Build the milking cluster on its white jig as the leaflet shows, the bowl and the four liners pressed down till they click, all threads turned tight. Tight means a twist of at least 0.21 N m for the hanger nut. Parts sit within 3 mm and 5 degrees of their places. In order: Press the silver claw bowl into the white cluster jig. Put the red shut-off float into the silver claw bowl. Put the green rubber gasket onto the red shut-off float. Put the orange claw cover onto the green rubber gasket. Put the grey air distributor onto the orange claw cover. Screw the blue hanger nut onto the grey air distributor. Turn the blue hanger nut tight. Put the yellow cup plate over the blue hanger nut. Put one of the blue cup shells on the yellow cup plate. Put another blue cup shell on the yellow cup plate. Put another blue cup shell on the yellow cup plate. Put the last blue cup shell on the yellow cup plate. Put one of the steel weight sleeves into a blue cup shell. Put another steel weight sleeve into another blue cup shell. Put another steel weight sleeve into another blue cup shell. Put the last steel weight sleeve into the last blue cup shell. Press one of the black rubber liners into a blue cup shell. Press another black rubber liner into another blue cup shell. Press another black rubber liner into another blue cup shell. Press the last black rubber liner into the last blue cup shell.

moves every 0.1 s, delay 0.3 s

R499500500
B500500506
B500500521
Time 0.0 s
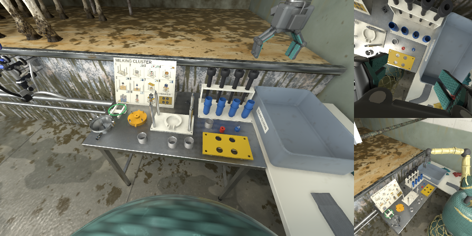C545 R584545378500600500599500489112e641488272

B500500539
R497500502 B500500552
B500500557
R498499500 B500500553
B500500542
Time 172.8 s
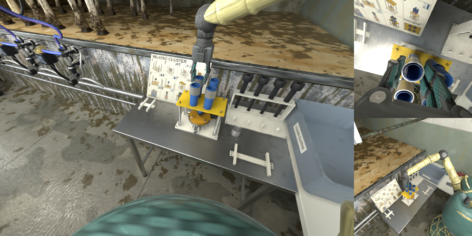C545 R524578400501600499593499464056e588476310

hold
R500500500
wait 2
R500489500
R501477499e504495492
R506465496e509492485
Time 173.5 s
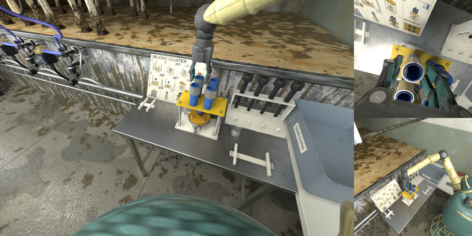C545 R524578400501600500593499464058e588476309

R515461492e514490480
R529470485e524491474
R541486479e533495471
R548499477e538499471
R548505477e538501472
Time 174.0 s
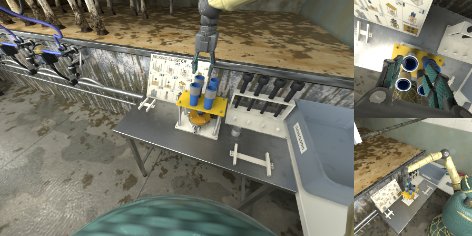C545 R528563398501600500593499464058e595472301

R547511477500500500500e537504473
R545515477e535506474
R543522478e533509478
R539529480e530511483
R534536483e526513488
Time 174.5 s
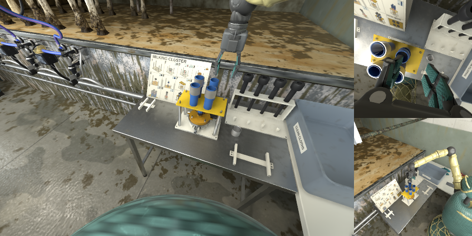C545 R554565386500600500593500464058e615473285

R529541485e521513494
R523546487e517514500
R518548490e513514506
R514551493e510515511
R511552494e506515515
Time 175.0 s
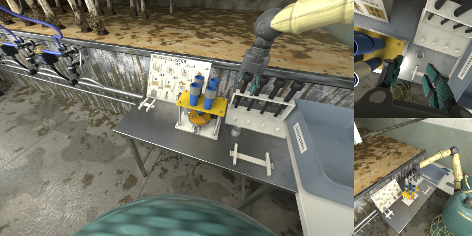C545 R572583376500600500593500464058e628480280

R508553495e503515518
R506552496e501515521
R504551498500500500500e499516524
R502548499e498516524
R501537499
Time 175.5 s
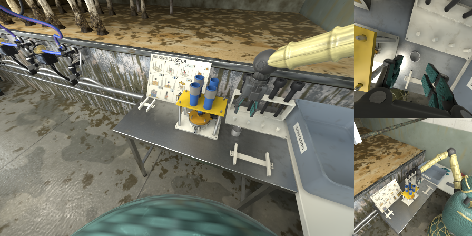C545 R579611372500600500593500464058e632488288

R500524499
R499511499
R499504499
hold
hold
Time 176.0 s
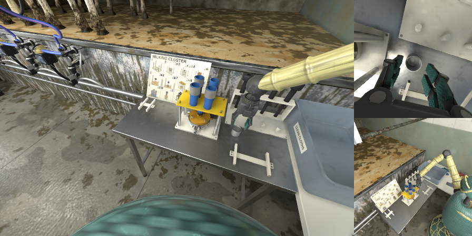C545 R580631372500600500593500464058e630494297

R500500500
hold
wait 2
R501509501
R502518501
R501522501e500511512
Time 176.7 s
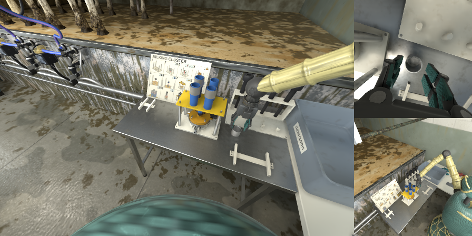C545 R580632372500600500593500464058e630494297

R500519500
R499512499
R499504500
hold
hold
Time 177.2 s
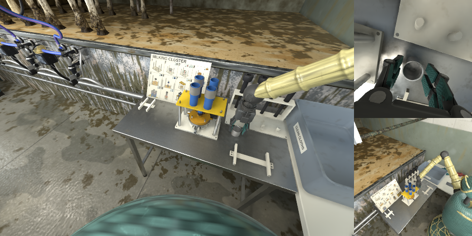C545 R581641372500600500593500464058e629498302

R500499499500500500481
hold
hold
hold
R500498500
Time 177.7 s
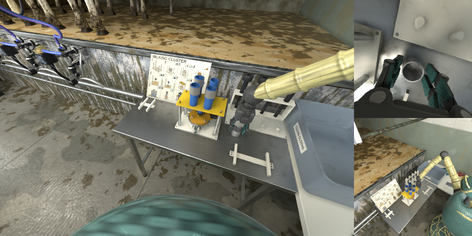C545 R581641372500600500593500464047e629498303

R500489500
R499477500
R499462501e506487479
R498451501e508484473
R498446501e506483471
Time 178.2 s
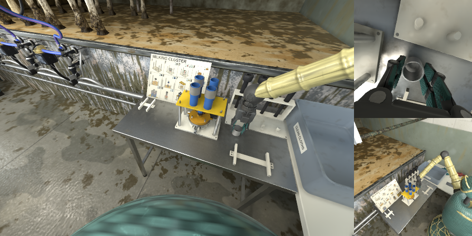C545 R581637372500600500593500464047e629496300

R498445501e503482472
R497445502e501483475
R495444503e499484477
R494445503e497485480
R493446504e495485482
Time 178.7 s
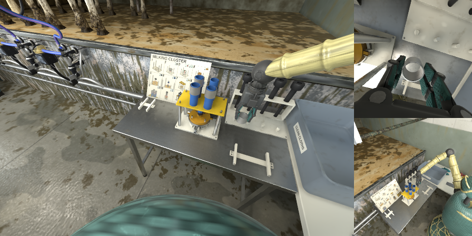C545 R580609373500600500593500464047e632487285

R490446505e493486486
R488446506e490486489
R484448508e487485493
R480451511e483485499
R473456515e477486507
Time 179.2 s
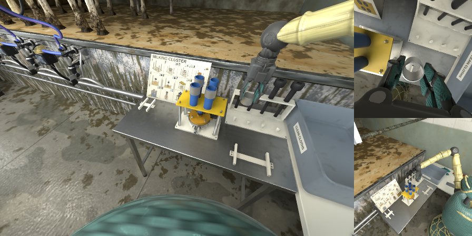C545 R576580375500600500593500464047e629479276

R465465518e472487514
R458479522e467490523
R454491524e465493529
R453500525e465496532
R456505523e468499530
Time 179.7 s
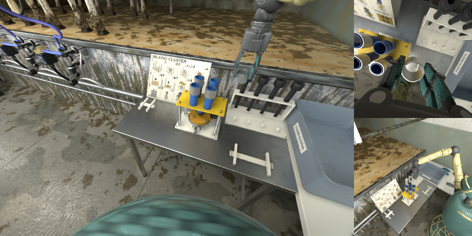C545 R560559383500600500593499464047e616472281

R469511516501500500500e477502522
R483513508e488503514
R494509503
R498503501
hold
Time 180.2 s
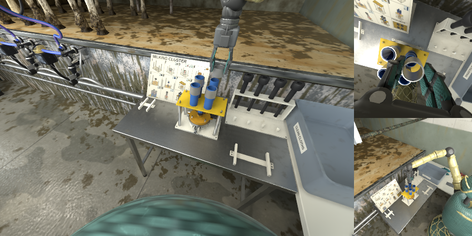C545 R541563393501600500593499464047e602471295

hold
hold
hold
R500505499
R499510499
R499511499
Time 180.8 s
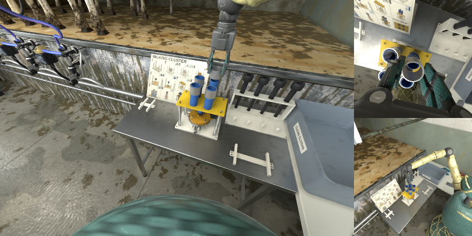C545 R540564394501600500593500464047e601471296

R500509500
R500508500
R499510500
R499514500e502505505
R499516500
